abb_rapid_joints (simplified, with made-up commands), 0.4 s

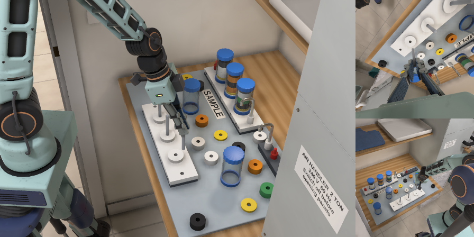R joints -26 9 6 136 -37 23 71, 401 156 170, 35 -4 -94, 12 99 0, 9. Torso joints 423. Base. Camera 430 -692 989, -4 73 -68, 100 6 1
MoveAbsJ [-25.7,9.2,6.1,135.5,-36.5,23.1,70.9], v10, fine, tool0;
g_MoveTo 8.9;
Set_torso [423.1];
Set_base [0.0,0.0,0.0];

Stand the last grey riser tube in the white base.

MoveAbsJ [-29.3,9.7,4.6,139.0,-42.1,21.3,80.4], v80, fine, tool0;
g_MoveTo 7.2;
Set_base [0.1,-0.2,0.0];
